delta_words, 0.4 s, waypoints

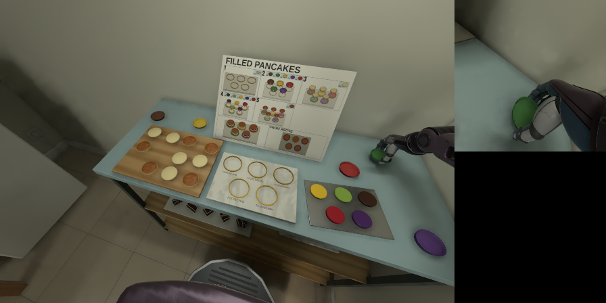R 546 474 371, -1 100 0, 44 0 90, 59, tips 13 3 105, 18 74 105, 3 75 105, -10 70 102, -23 71 92. Base. Camera 505, 0 77 63, 100 0 0

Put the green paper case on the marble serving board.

R left 130 up 18 near 58 ccw 23 close 15t500504500i500498500m500498500r500499500
